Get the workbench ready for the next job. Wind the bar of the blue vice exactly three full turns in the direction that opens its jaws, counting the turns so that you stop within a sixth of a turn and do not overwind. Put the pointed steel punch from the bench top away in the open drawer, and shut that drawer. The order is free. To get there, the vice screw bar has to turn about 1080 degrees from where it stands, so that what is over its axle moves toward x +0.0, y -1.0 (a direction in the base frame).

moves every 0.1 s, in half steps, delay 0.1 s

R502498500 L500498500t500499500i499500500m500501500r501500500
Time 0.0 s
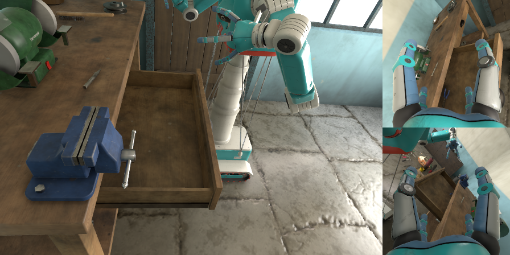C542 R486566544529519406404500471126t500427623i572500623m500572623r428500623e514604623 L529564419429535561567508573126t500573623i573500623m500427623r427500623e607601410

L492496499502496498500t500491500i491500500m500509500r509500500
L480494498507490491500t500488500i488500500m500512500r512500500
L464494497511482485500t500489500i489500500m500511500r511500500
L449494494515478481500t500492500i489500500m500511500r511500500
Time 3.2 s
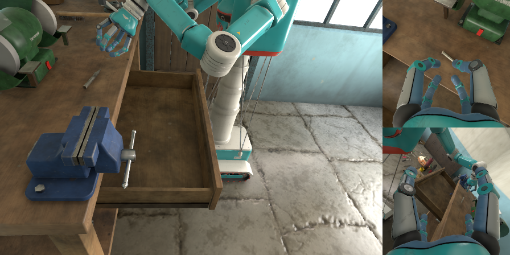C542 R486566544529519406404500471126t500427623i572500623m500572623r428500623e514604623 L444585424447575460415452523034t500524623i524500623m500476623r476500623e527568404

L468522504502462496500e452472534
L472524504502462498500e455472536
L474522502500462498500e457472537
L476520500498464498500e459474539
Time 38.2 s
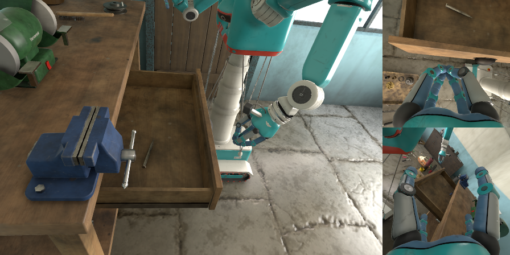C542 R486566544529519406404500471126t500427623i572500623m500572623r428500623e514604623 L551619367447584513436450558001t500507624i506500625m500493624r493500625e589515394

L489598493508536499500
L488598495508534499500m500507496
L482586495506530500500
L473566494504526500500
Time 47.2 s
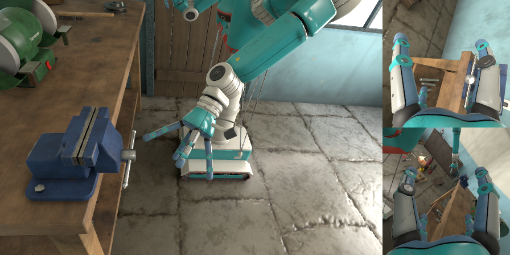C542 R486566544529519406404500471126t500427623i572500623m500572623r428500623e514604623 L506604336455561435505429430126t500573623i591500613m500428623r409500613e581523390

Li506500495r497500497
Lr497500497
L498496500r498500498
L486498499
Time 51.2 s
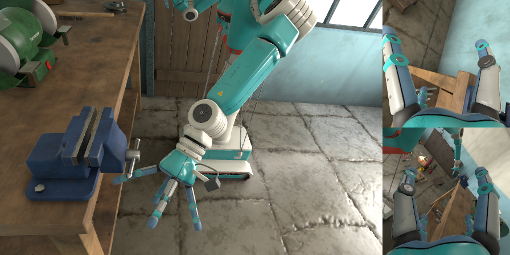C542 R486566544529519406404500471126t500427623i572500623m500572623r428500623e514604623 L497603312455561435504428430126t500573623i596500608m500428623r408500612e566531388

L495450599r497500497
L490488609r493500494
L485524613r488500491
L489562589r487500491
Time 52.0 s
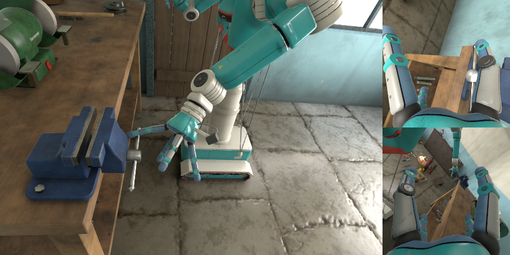C542 R486566544529519406404500471126t500427623i572500623m500572623r428500623e514604623 L495617338453561436508431428126t500573623i596500608m500428623r402500606e566533387

L515564413r495500495
L516524394r496500495
L516486389
L515444403r500500501
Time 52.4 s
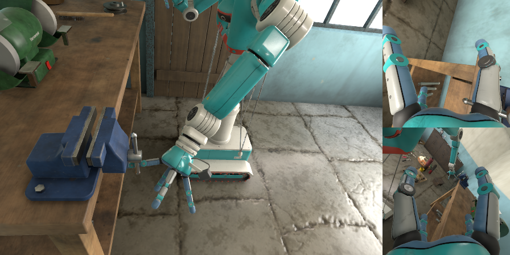C542 R486566544529519406404500471126t500427623i572500623m500572623r428500623e514604623 L496627321454561436504429429126t500573623i596500608m500428623r396500600e559542387

L513412427r502500503
L509404459
L505406490r504500504
L503416514502498504500
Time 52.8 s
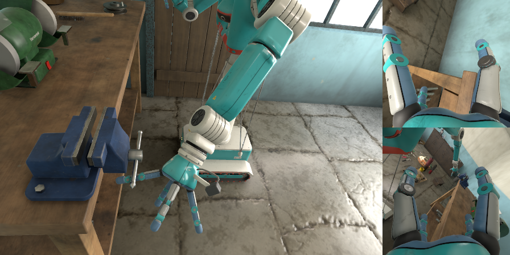C542 R486566544529519406404500471126t500427623i572500623m500572623r428500623e514604623 L498611309455561435504429430126t500573623i596500608m500428623r400500605e559532389

L499426544
L496438579r498500498
L492466603r495500495
L487494615r492500493
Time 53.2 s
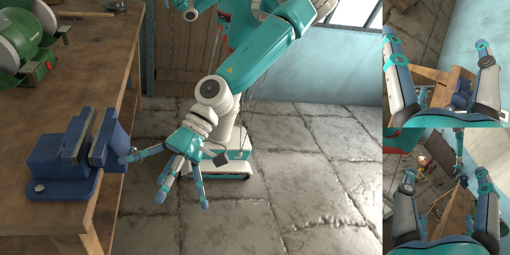C542 R486566544529519406404500471126t500427623i572500623m500572623r428500623e514604623 L499599319456561434507429429126t500573623i596500608m500428623r413500616e575527389

L483518600498506500500
L486538575r489500491
L488546547r489500490e472500496
L484544531r489500490e466504497
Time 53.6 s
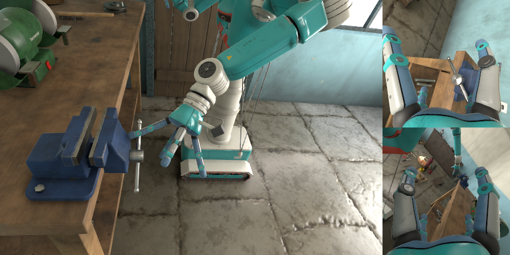C542 R487565544529519406404500471126t500427623i572500623m500572623r428500623e514604623 L499604337454560435509430429126t500573623i596500608m500428623r408500612e577527388

L485532517r492500492e472506496
Lr494500493
Lr495500494
Lr497500496
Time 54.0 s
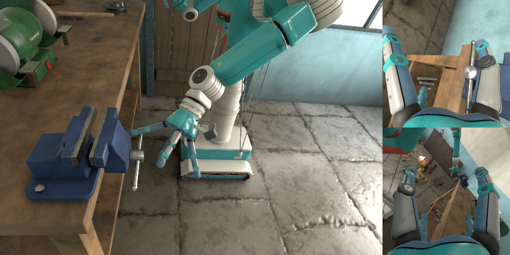C542 R486566544529519406404500471126t500427623i572500623m500572623r428500623e514604623 L497608339454561435506429430126t500573623i596500608m500428623r403500607e574528388

Lr498500498
Lr501500501
L500496500
hold
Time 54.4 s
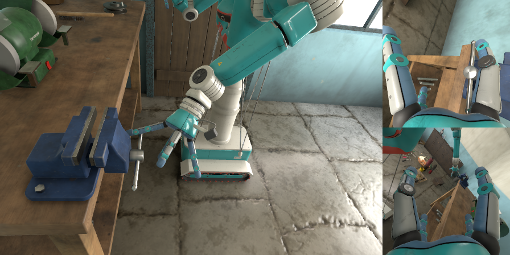C542 R486566544529519406404500471126t500427623i572500623m500572623r428500623e514604623 L497608339455561435505429430126t500573623i596500608m500428623r404500609e574528388

Lr501500500
Lr498500498
Lr498500498
Lr498500498
L508494497r498500498
L518484497
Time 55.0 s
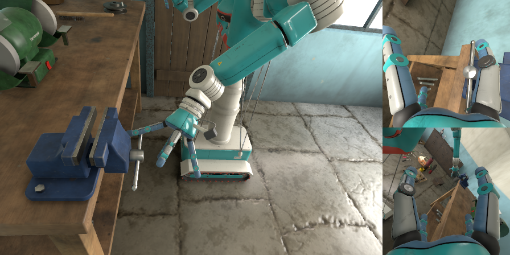C542 R486566544529519406404500471126t500427623i572500623m500572623r428500623e514604623 L498608338455561435505429430126t500573623i596500608m500428623r405500610e574528388

L536478497r497500497
L558478500r498500498
L574480502
L581482504
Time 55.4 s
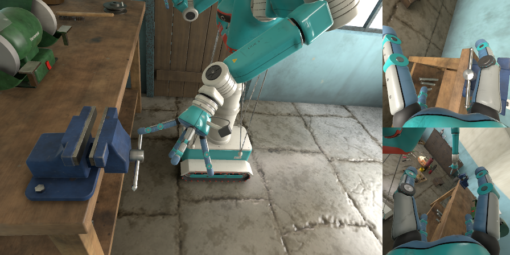C542 R486566544529519406404500471126t500427623i572500623m500572623r428500623e514604623 L510604339455561435505429430126t500573623i596500608m500428623r405500610e586526390

L575484504e574494518
L562486503e566498519
L540490501e539498513
L518494501
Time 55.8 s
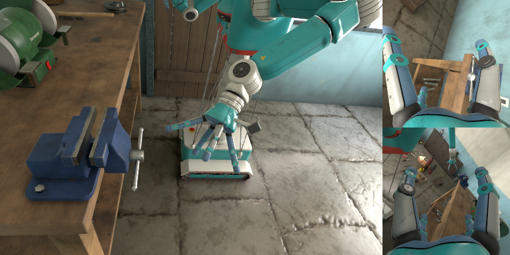C542 R486566544529519406404500471126t500427623i572500623m500572623r428500623e514604623 L522601339455561435505429430126t500573623i596500608m500428623r405500610e600525393

hold
hold
hold
hold
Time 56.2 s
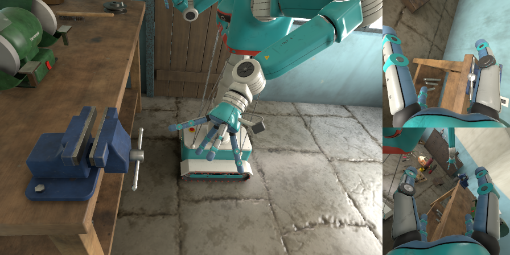C542 R486566544529519406404500471126t500427623i572500623m500572623r428500623e514604623 L522601339455561435505429430126t500573623i596500608m500428623r405500610e600524394

hold
hold
hold
hold
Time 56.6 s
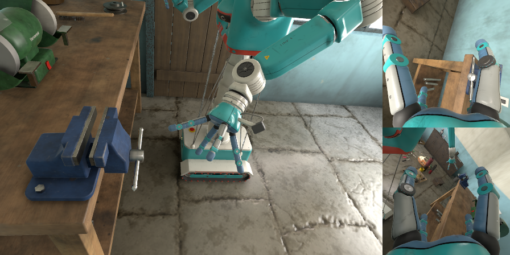C542 R486566544529519406404500471126t500427623i572500623m500572623r428500623e514604623 L522601339455561435505429430126t500573623i596500608m500428623r405500610e600524394

done
